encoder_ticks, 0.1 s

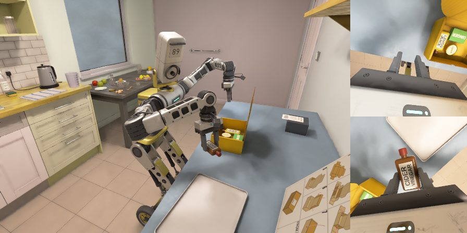R joints 111 65 -89 109 -84 102 -98, 422 -314 984, 17 -7 -98, -62 -79 -5, 48. L joints 138 50 -114 111 116 -89 57, 397 210 1024, 14 1 -99, 2 -100 0, 35. Torso joints 298. Base. Camera 584 -982 1434, -40 82 -42, 90 43 -2
3316,2790,1034,3289,1088,3211,934,48,3621,2614,756,3313,3367,1031,2697,35,298,0,0,2048

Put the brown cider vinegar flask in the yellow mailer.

3328,2708,1030,3302,1121,3187,932,46,3621,2615,756,3313,3367,1031,2696,35,298,0,0,2048
